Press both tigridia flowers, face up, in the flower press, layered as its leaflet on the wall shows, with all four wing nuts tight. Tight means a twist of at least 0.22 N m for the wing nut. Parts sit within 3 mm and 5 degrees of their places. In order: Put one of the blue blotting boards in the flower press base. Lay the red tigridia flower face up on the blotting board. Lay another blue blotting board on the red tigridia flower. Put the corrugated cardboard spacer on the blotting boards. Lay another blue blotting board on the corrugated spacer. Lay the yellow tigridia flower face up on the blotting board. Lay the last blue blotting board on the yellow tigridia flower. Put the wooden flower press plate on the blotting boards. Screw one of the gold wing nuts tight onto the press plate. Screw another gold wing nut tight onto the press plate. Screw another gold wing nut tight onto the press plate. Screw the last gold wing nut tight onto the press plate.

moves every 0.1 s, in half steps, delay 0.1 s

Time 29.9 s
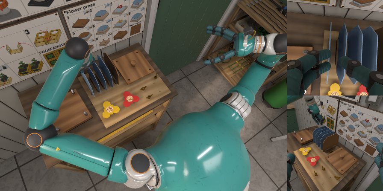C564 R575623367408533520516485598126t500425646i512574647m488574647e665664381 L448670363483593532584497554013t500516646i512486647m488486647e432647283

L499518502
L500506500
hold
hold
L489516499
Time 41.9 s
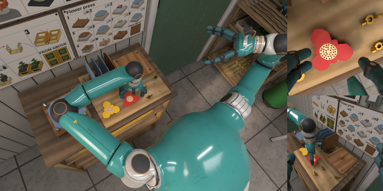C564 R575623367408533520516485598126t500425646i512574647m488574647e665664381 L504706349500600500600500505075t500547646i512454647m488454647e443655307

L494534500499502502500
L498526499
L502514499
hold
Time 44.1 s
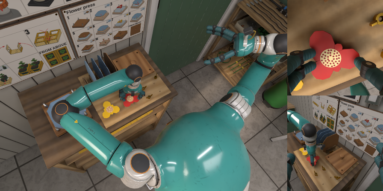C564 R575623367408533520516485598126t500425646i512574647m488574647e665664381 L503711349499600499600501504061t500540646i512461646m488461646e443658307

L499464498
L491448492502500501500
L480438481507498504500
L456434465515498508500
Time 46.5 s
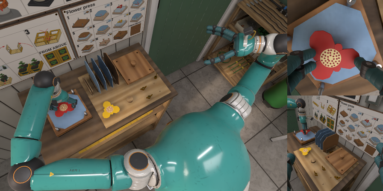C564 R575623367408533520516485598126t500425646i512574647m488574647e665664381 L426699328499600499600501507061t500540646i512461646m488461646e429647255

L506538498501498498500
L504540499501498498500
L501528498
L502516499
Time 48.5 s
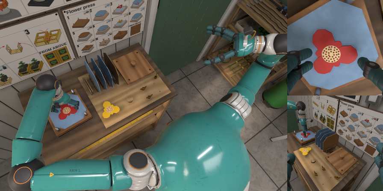C564 R575623367408533520516485598126t500425646i512574647m488574647e665664381 L427702328500600499600500509072t500545645i512456646m488456646e429648254

hold
hold
hold
L503482503502498501500t500491500i500509500m500509500
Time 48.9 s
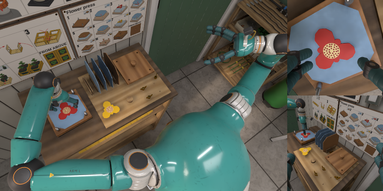C564 R575623367408533520516485598126t500425646i512574647m488574647e665664381 L427700328501600499600499509072t500545645i512456646m488456646e429647254

L509462510507494504500t500488500i500512500m500512500
L523446527516488510500t500488500i500512500m500512500
L536436543521482515500t500488500i500512500m500512500
L546434557527478515500t500488500i500512500m500512500
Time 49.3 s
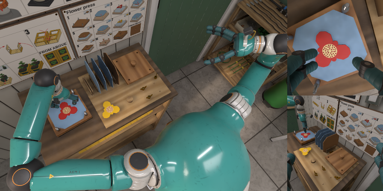C564 R575623367408533520516485598126t500425646i512574647m488574647e665664381 L430690332495600507599504516050t500534645i512467646m488467646e429645255

L554434567532474515500t500488500i500512500m500512500e503484537
L557438573528472510500t500488500i500512500m500512500e504484555
L558442574522472504500t500498500i500501500m500501500e508484575
L557450579516474497500t500495499i500504499m500503499
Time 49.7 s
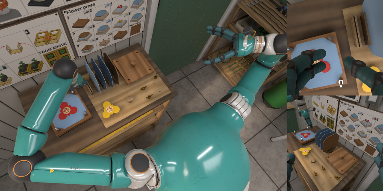C564 R575623367408533520516485598126t500425646i512574647m488574647e665664381 L442676348482595525593508536022t500519646i512481647m488481647e430641267

L557460579510478493500t500499500i500502500m500502500
L548478569506482492500t500496499i500504499m500504499
L536498556503488495500t500496499
L519514536503492497500t500500501i500500501m500501500
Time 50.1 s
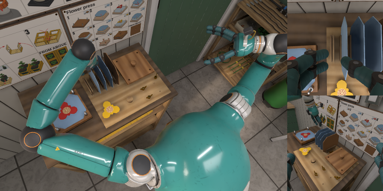C564 R575623367408533520516485598126t500425646i512574647m488574647e665664381 L453669364481594529586502551017t500517645i512483646m488483646e434640286

L507524517t500499500i500501500m500501500
L500518506502498499500t500500501i500502501m500501501
L501506502t500498499i500501499m500500501
Lt500496498i500503499m500502499
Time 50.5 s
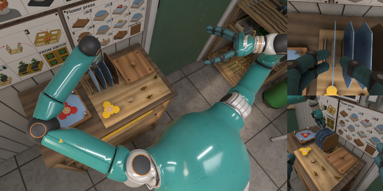C564 R575623367408533520516485598126t500425646i512574647m488574647e665664381 L454673368481594529584500554015t500516645i512484647m488484646e435642287

Lt500499500i500501500m500501500
L498502499t500497499i500503499m500503499
L494518502t500498500i500502500
L493534504501500502500t500502501i500500501m500501501
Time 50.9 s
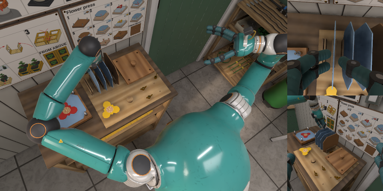C564 R575623367408533520516485598126t500425646i512574647m488574647e665664381 L454674368481594530584500554009t500513644i512487645m488486646e434643287

L493536504m500500501
L497526503
L499514502
hold
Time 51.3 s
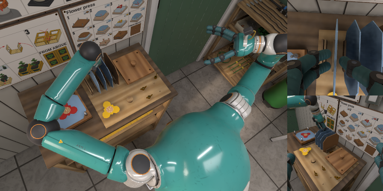C564 R575623367408533520516485598126t500425646i512574647m488574647e665664381 L453680369480593530584501554012t500515645i512486647m488486647e434645287

hold
L500500500t500496500i500505500m500504500
Lt500495500i500506500m500505500
Li500506500m500505500
Lt500495500i500506500m500506500
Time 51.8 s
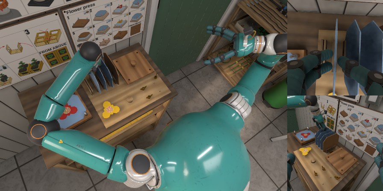C564 R575623367408533520516485598126t500425646i512574647m488574647e665664381 L453680369480593530584501554004t500511645i512490647m488490647e434645287

Lt500495500i500506500m500505500
Lt500495500m500505500
Lt500495498i500505498m500504498
Lt500486492i500512493m500511494
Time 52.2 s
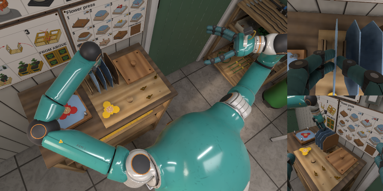C564 R575623367408533520516485598126t500425646i512574647m488574647e665664381 L453680369480593530584501554000t500509646i512493648m488493647e434645287

Lt500478486i500518489m500517490
Lt500477485i500519489m500518490
L500496500t500477486i500519490m500518491
L500476500
L502454499
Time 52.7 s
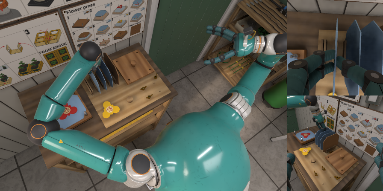C564 R575623367408533520516485598126t500425646i512574647m488574647e665664381 L453679369480593530584501554000t500507645i512494646m488494646e434644287

L503436495
L507426488
L523438464
L542454437
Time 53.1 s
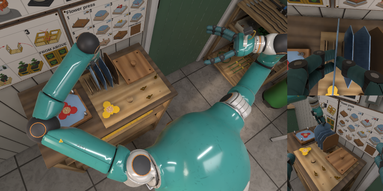C564 R575623367408533520516485598126t500425646i512574647m488574647e665664381 L454665366480593530584500554000t500507644i512494646m488494646e435638286

L552460417e497462455
L558458407e500450446
L550458410e502458449
L533462417e497480457
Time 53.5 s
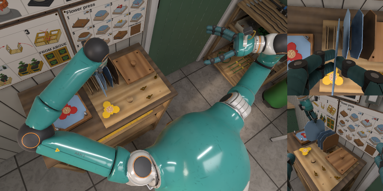C564 R575623367408533520516485598126t500425646i512574647m488574647e665664381 L466656348480593530584501554000t500507644i512494646m488494646e435630276

L495476426504498493500
L458492435511498486500
L429510444515496481500
L411526454518494478500
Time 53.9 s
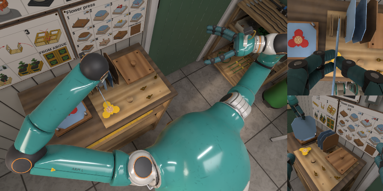C564 R575623367408533520516485598126t500425646i512574647m488574647e665664381 L463652333485592536583492555000t500507644i512494646m488494646e432633253

L405534462520494475500
L409538467523494472500
L414538470524496470500
L414538472526498469500e548492417
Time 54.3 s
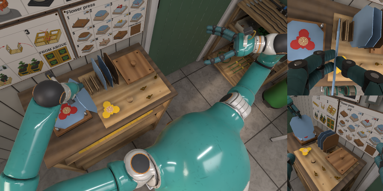C564 R575623367408533520516485598126t500425646i512574647m488574647e665664381 L443660325502587550576466555000t500507644i512494646m488494646e442633223

L417542475526498467500e532502447
L420546478525500465500
L423548479523502466500
L427550480523502466500
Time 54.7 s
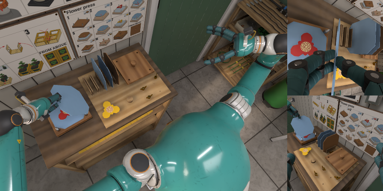C564 R575623367408533520516485598126t500425646i512574647m488574647e665664381 L426669320523572566563437546000t500507644i512494646m488494646e446634216

L432558483523504466500
L439564485521506466500
L453570491518506470500
L468570497515504475500
